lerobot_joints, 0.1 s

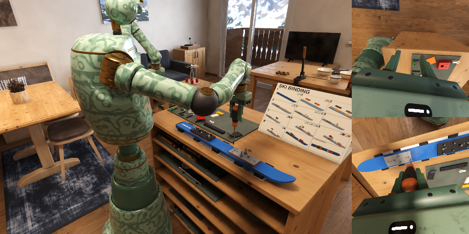R joints 73 30 -68 86 114 -123 63, 514 -173 226, 1 1 -100, -49 87 0, 29. L joints 11 121 -57 123 110 -41 -51, 210 522 184, 0 0 -100, 94 34 0, 50. Torso joints 440. Base. Camera 141 -987 653, 11 89 -44, 99 -15 -4
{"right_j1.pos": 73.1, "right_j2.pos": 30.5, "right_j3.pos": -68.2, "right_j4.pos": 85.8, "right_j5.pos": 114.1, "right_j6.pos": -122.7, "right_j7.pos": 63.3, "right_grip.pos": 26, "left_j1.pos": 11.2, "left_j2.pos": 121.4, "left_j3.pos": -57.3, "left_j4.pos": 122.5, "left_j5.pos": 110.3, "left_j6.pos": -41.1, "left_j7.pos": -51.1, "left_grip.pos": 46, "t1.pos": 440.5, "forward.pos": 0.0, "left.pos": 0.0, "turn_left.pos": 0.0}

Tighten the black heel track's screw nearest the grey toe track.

{"right_j1.pos": 71.6, "right_j2.pos": 28.7, "right_j3.pos": -66.1, "right_j4.pos": 87.4, "right_j5.pos": 114.5, "right_j6.pos": -126.2, "right_j7.pos": 40.0, "right_grip.pos": 19, "left_j1.pos": 11.2, "left_j2.pos": 121.4, "left_j3.pos": -57.4, "left_j4.pos": 122.5, "left_j5.pos": 110.3, "left_j6.pos": -41.1, "left_j7.pos": -51.0, "left_grip.pos": 46, "t1.pos": 440.4, "forward.pos": 0.0, "left.pos": 0.0, "turn_left.pos": 0.0}
